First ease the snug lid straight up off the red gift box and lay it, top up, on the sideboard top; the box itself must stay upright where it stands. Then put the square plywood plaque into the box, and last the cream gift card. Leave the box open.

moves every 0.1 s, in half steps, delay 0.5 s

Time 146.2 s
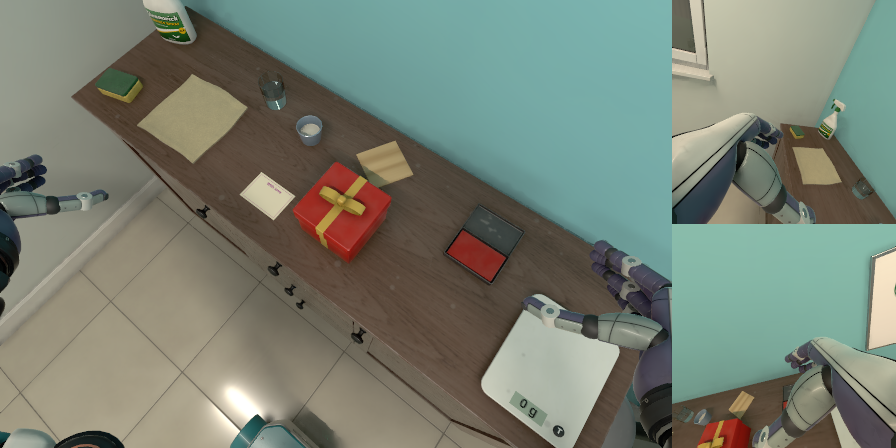C567 R562601276447555565582513556093t515490622i521603619m504605623r487605619l472601598e580638183 L408604312537562569588499453093t515510622i521397619m504395623r487394619l472399598e341600236

hold
Lm500501500
Li498500500m500515501r500508502l500502501
Li496500500m500539494r500536501l501519507
Li495500500m501557477r501558485l504543503
Lm502549466r503559464l509559481
Lm502527472r504536463l509546467
Lr503514474l506523471
Lm501503494l503506489
Lr500501494l502502495
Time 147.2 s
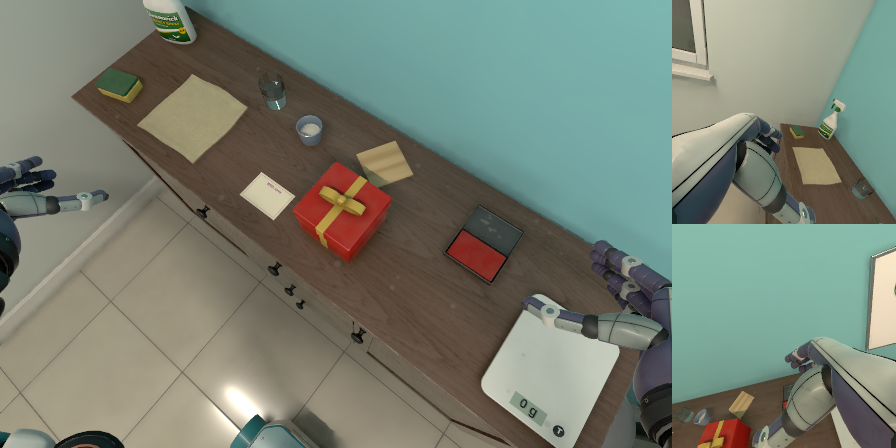C567 R562601276447555565582513556093t515490622i521603619m504605623r487605619l472601598e580638183 L408604312537562569589499453090t515510622i519397619m504414623r487408622l472404601e341600236

R500504503t500504500i500497501m500496500r500496500l500498501 L505504503501504502500t500496500i500503501r500501497l501501497
R498510507500498497500t500507500i500494502m500493500r500493500l500495503 L511510511501510504500t500492500i499506502
R497518512499496496500t500510500i500491503m500490500r500490500l500493504 L522516521500518510500t500490500i499509502
R496524518499496496500t500510500i500490503m500489500r500490500l500493503 L531522529500526513500t500490500i500510502
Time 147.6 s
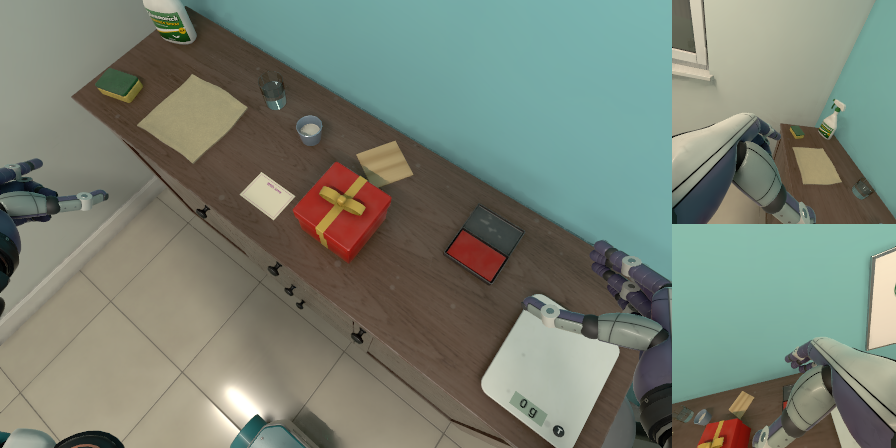C567 R562601276447555565582513556093t515490622i521603619m504605623r487605619l472601598e580638183 L408604312537562569589499453065t515510622i516397619m506462590r491467584l480466576e341600236

R496528521499496496500t500511500i500490502m500489500r500490500l501493503 L536528533501530514500t500490500i500509502
R495530519499496496500t500511500i500490501m500489500r500490500l501493503 L536528533503530513500t500489500i500505501
R496528518501496494500t500510500i500489501m500490500r500489500l500494502 L536528533503530513500t500490500i500505501
R496528518499496493500t500507500i500489500m500490500r500489500l500493502 L537526534501530514500t500493500i500507501
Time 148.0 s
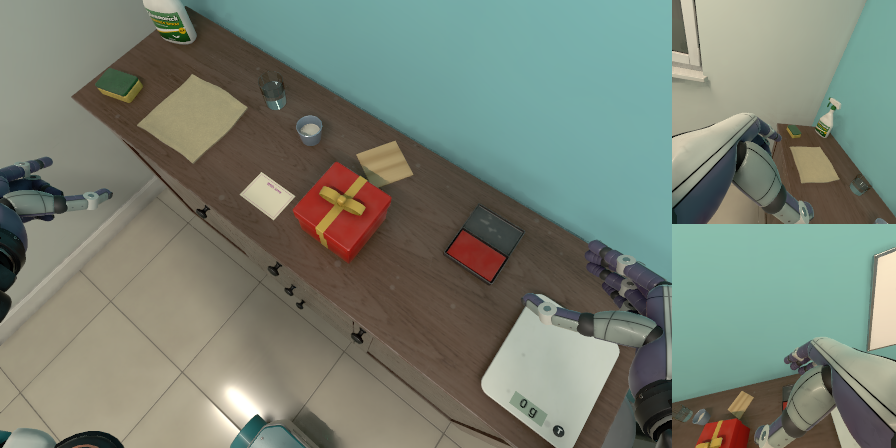C567 R562602277447555565582512556092t515494622i521600620m504601623r488601620l472599600e580639183 L409605313539562568587500450059t515506622i516400620m507464587r491469579l481468571e341601237

R496530521498496494500t500505500i500489500m500489500r500489500l500492502 L537526534501530514500t500494500i500509501
R496530521499496496500t500505500m500495500r500495500l500493502 L536528533503530513500t500496500i500505500
R495528519501496494500t500506500i500498500m500495500r500496500l500493502 L536528533503530513500t500497500i500503500
R496528521499496493500t500504500i500498500m500499500l500498500 L537526534501530514500t500502500
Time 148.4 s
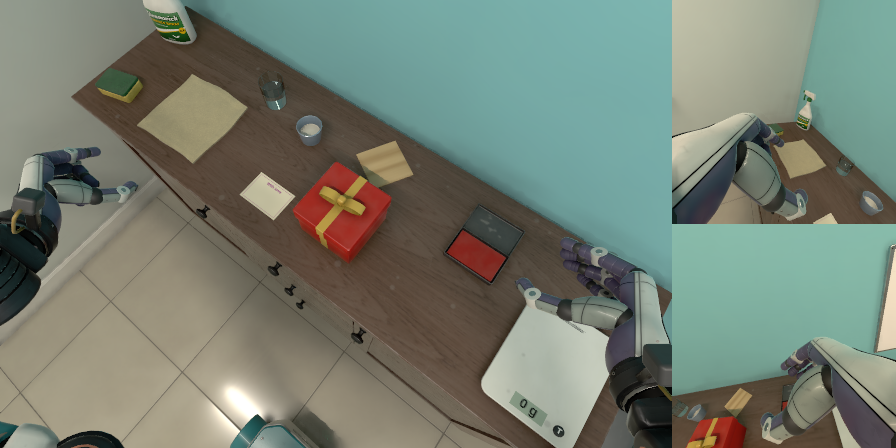C567 R561609281447558562580510559061t515509622i521586623m504586623r488586620l472589604e579642184 L418611321546567558572510431039t515491622i515411622m507464587r491469578l481468571e341604242

R496530521498496494500t501507498i500493499m500495499l500497500 L537528534501530514500t500501500
R496530521499496496500t500497500i500499500m500499500 L540528535503528513500t500502500
R498528520499496496500t500499500l500498500 L546528535503530513500t501489498i501511499m500501498r500500497l501500498
R498530520499496496500t500502500i500501500m500501500 L554530539502530516500t500499500i499500500m499500500r500500499l501500500
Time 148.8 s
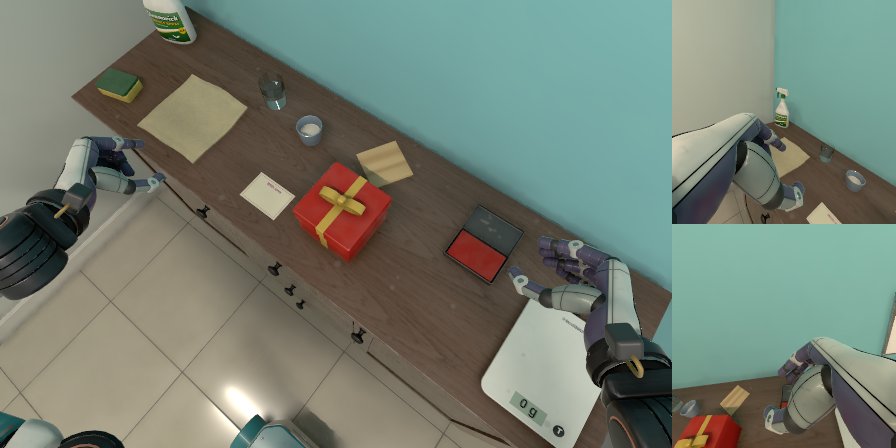C567 R560615286448560560578506562042t515517622i521574623m504575623r488575620l472580607e578646186 L426618328551572547552518417027t515484622i515419623m507464587r491469578l481468571e342607248

R495530519501496494500t501517496i500492499m500496499 L563532545502530516500t500495499i500504500
R495530519499494493500t500502500i500501500m500501500l501498500 L573532547501532514500t499504500i499496500r500500501
R496528521m500501500 L580532549503532513500
R496530521499496496500 L584534551503530513500t500503501
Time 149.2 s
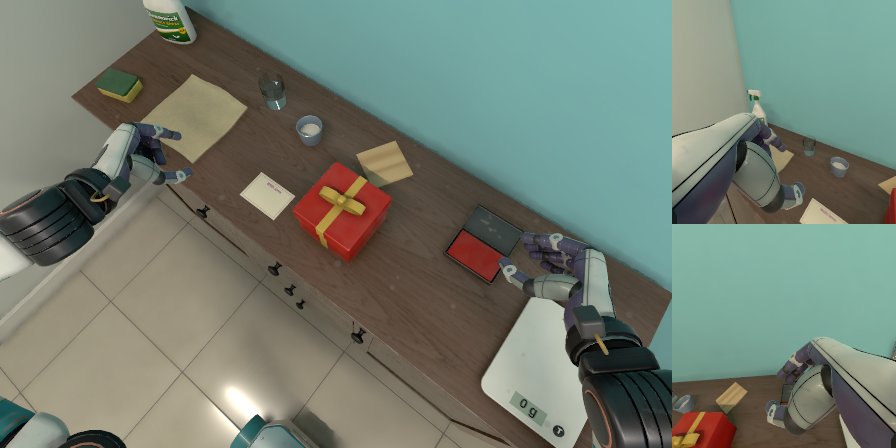C567 R560622290448563558577504564036t515520622i521571623m504572623r488573620l472576607e577649187 L435624335552577536530524407027t515485622i515421623m507464587r491469578l481468571e345610256

R496530521501496494500 L588536553502530516500
R496528521499496493500 L589534552502532516500e601574570
R496528518498496494500 L591534551504532515500e597548556
R496528518499496496500 L590534549504532515500
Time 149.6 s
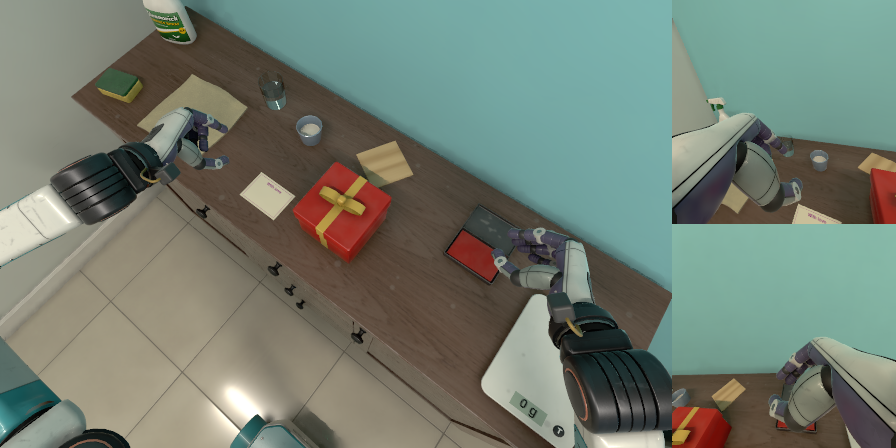C567 R559628294449566556574501567025t516529620i521568623m504570622r488573620l472575607e575652189 L448631344550583526507526404021t515480621i515425623m506464587r492469578l482468570e353621273

R495530519499496496500 L590536549504532515500
R496530521499494493500 L589536552504532515500
R496528521 L585536550501530514500
R496528518499496496500 L583540547503528513500
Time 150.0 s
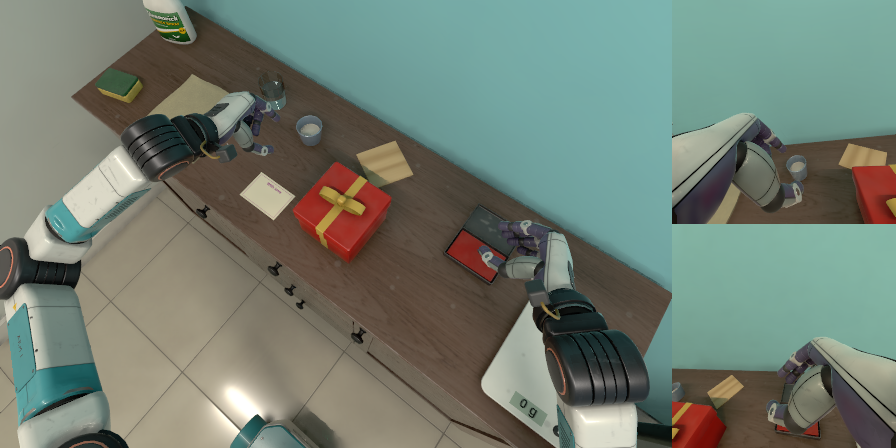C567 R558636300450568553572498569035t515523622i521572623m504572623r488573620l473573607e574654191 L469640357544589514477526406025t515483622i515422623m506464587r492469578l482468571e374641292

R495530519498496494500 L575546543503528513500
R495530519499496493500 L567552539503526513500
R496528521501496494500 L560558534504524512500
R498528520499496496500 L553564532504524512500
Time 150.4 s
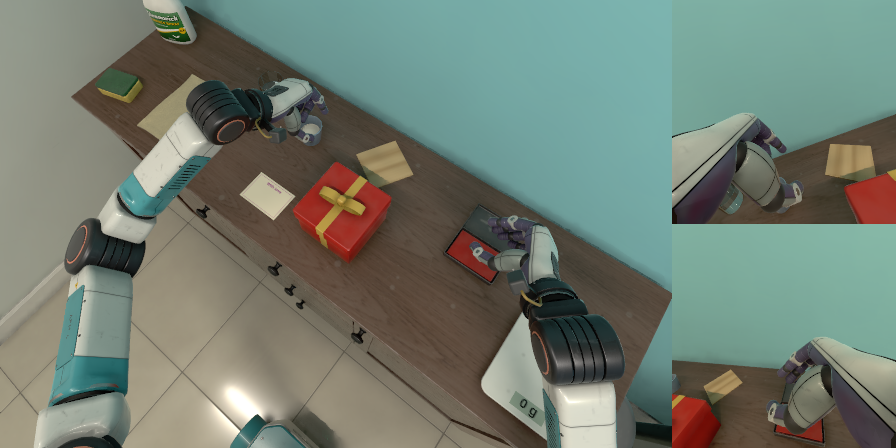C567 R557643304451571551569495572035t515523622i521572623m504572623r488573620l473573607e572657193 L489649368536593504451523416025t515483622i515422623m506464587r492469578l482468571e397647301

R495524517499496496500e496500508 L541558526503520510500
R497518512499496496500 L530542519502514506500
R498508507 L517524512502508503500
hold
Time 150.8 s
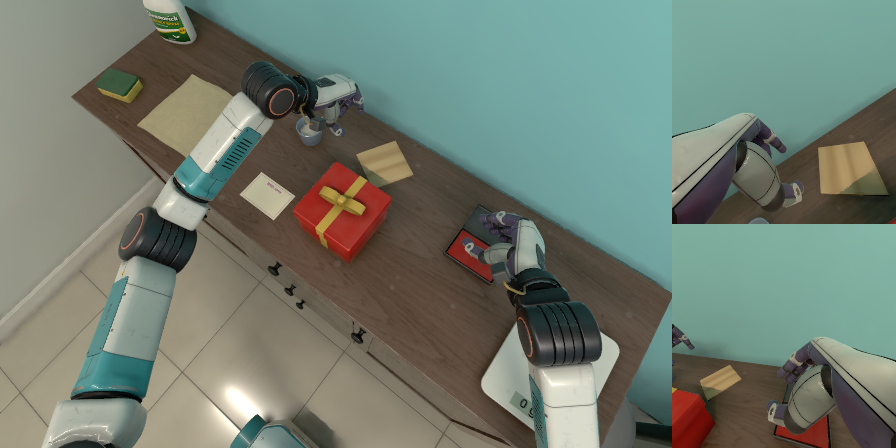C567 R556650308453573549567493574035t515523622i521572623m504572623r488573620l473573607e570659195 L505660376526596498432517429025t515483622i515422623m506464587r492469578l482468571e420646305

hold
hold
hold
hold
